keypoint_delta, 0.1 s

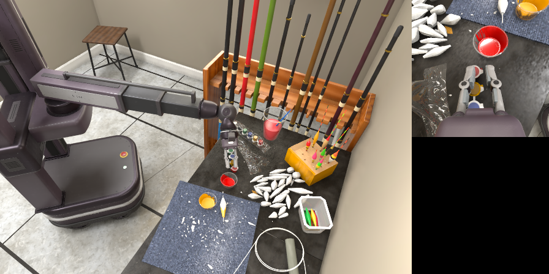R 91 808 599, 8 63 -77, -100 0 -9, 16. Camera 841, 0 74 68, 100 1 0

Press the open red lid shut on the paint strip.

R500499505495494494504494494
